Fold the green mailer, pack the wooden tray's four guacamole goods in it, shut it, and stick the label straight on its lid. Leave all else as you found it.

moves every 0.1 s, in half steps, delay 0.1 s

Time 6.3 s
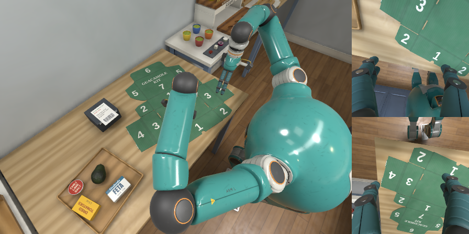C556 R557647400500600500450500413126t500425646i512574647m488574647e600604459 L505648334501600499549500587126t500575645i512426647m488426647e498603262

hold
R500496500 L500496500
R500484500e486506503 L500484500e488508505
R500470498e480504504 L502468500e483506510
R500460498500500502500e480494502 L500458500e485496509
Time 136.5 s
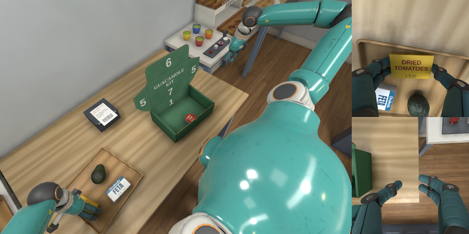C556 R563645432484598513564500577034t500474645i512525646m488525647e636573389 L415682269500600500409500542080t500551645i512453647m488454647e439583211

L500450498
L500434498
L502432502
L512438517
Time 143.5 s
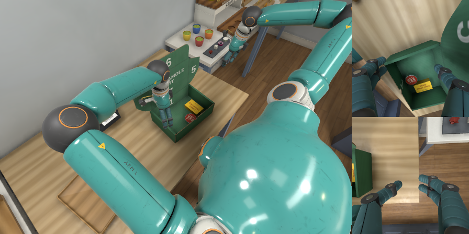C556 R563645432484598513564500577034t500474645i512525646m488525647e636573389 L479653350501600501473500596101t500560645i512441647m488441647e447573286

L403500413498532502500
L409502408498536500500
L417506403498540500500e463504387
L430514398498544502500
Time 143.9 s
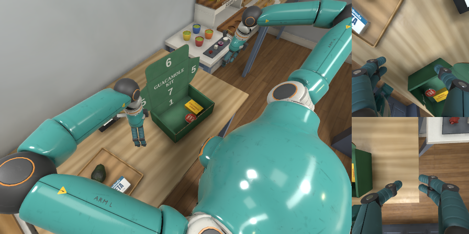C556 R563645432484598513564500577034t500474645i512525646m488525647e636573389 L459654330501600500500500600101t500560645i512441647m488441647e436575262

L444520395500546502500
L453526390500548500500
L457526389498550500500
L462526391498552502500e508514389
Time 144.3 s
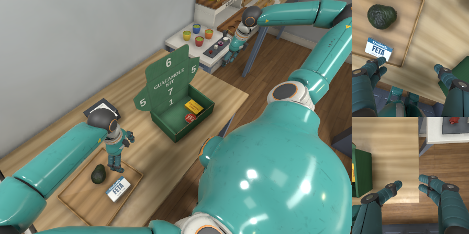C556 R563645432484598513564500577034t500474645i512525646m488525647e636573389 L448659306501600500536500593101t500560645i512441647m488441647e433579236

L464526395500550502500e520512392
L470522414500540500500e522512414
L476516438498530500500e518508438
L487508467498516500500
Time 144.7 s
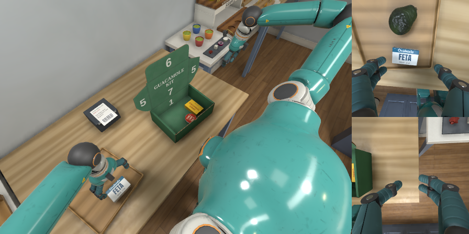C556 R563645432484598513564500577034t500474645i512525646m488525647e636573389 L442664287501600500562499578101t500560645i512441647m488441647e437581216

hold
L500502500
hold
L500500500
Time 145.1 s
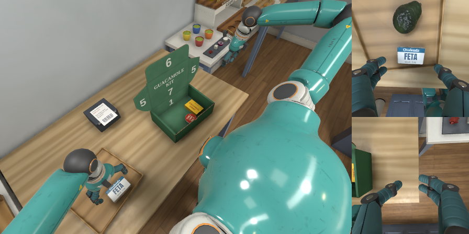C556 R563645432484598513564500577034t500474645i512525646m488525647e636573389 L441664285500600500564500577101t500560645i512441647m488441647e438582215

hold
L500512500
L498534502
L496552502
L496560502
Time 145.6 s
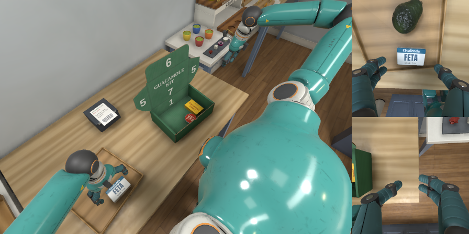C556 R563645432484598513564500577034t500474645i512525646m488525647e636573389 L441669285500600500564500577101t500560645i512441647m488441647e436584217

L498556502
L500550502
L502534500
L500516500
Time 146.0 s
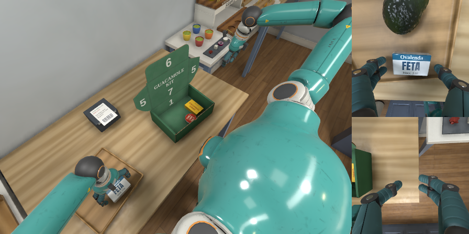C556 R563645432484598513564500577034t500474645i512525646m488525647e636573389 L441681286500600500564500577101t500560645i512441647m488441647e434588220

hold
L500500500
Lt500494500i500504500m500505500
hold
Li500504500
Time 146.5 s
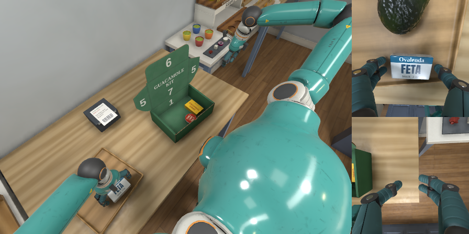C556 R563645432484598513564500577034t500474645i512525646m488525647e636573389 L441682286500600500564500577097t500557645i512443647m488443647e434588220

Li500505500m500505500
Lm500505500
Lt500499500i500505500m500505500
Lt500497500i500505500m500505500
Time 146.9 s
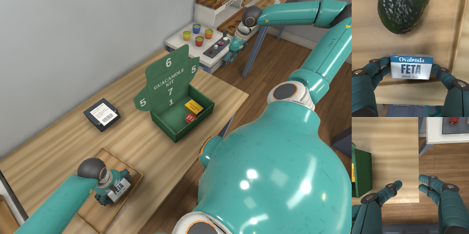C556 R563645432484598513564500577034t500474645i512525646m488525647e636573389 L441682286500600500564500577088t500554645i512448647m488449647e434588220

Lt500496500i500505500m500505500
Li500505500m500505500
Lt500501500i500505500m500501500
Lt500499500i500501500m500501500
Lt500494501i500502500m500503500
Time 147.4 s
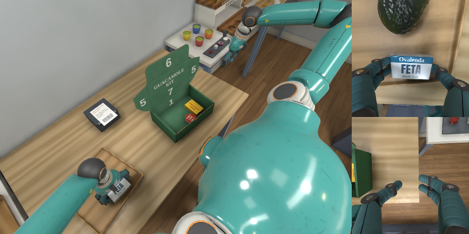C556 R563645432484598513564500577034t500474645i512525646m488525647e636573389 L441682286500600500564500577083t500553645i512453647m488453647e434588220

Lt500492501i500503500m500504500
Lt500492500i500504500m500506500
Li500505500
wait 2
L500476500e504484498
L500452500
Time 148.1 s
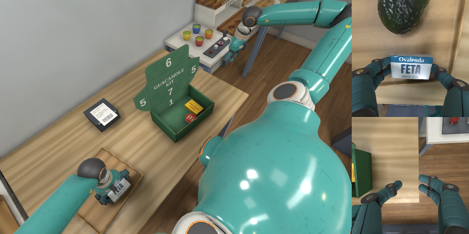C556 R563645432484598513564500577034t500474645i512525646m488525647e636573389 L441681286500600500564500577081t500551645i512453647m488453647e434587220

L500436500
L500430502
L507438513500496500500
L517448533500488500500
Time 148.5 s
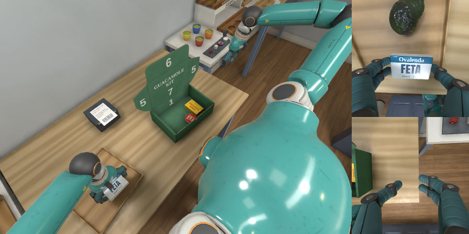C556 R563644432484598513564500577034t500474645i512525646m488525647e636573388 L441668286500600500563500577081t500551645i512453647m488453647e437582217

L534462567500476500500e484480568
L549474598500464500500e478478607
L557480613500458498500e482482624
L559482615500456498500e492486629
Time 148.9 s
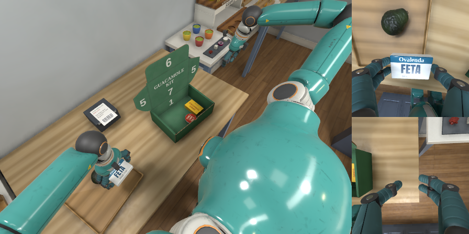C556 R563644432484598514564500577034t500474645i512525646m488525647e636573389 L449660303500600500546500589081t500551645i512453647m488453647e433578237

L559478613500456500500e506482628
L559478613500456500500e518482625
L563482611500454498500e528488622
L564484608502450498500e537490615
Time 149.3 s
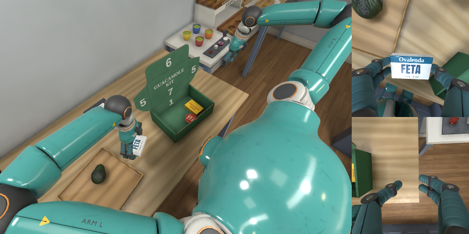C556 R563644432484598514564500577034t500474645i512525646m488525647e636573389 L462656328500600499514501599081t500551645i512453647m488453647e437575265

L567490596502446500500
L570492582502442500500
L575500571500436500500
L577504567500432500500
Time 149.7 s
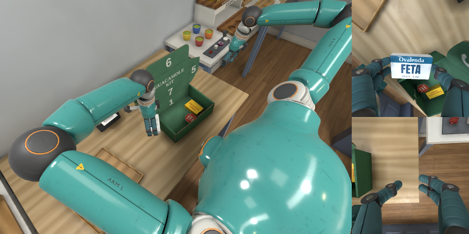C556 R563645432484598513564500577034t500474645i512525646m488525647e636573389 L477654348500600499473500596081t500551645i512453647m488453647e447573287

L572516562502436500500
L561528552502444500500e552504561
L535548529500466498500
L511566511
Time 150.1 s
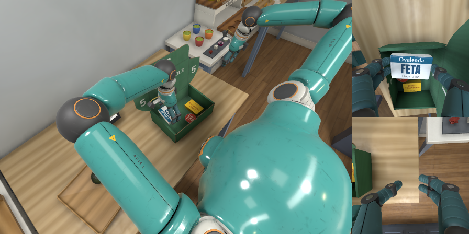C556 R563645432484598513564500577034t500474645i512525646m488525647e636573389 L492658360500600500434500575081t500551645i512453647m488453647e458575300

L500578500502498500500
L500576498
L502564498
L500550500
